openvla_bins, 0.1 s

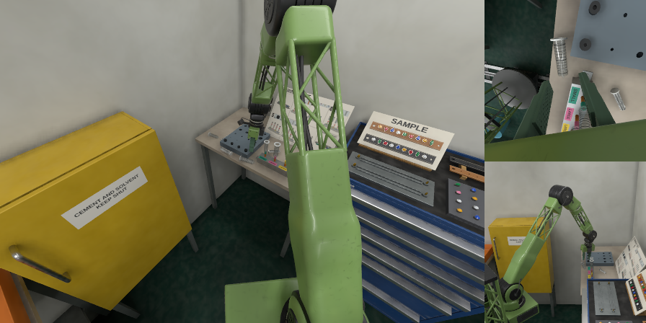R 51 -67 1006, -10 78 62, 22 -59 77, 42. Base. Head -5 44. Camera 741, 0 -72 -69

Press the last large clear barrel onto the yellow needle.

125 137 132 133 139 129 102 128 128 128 128 128
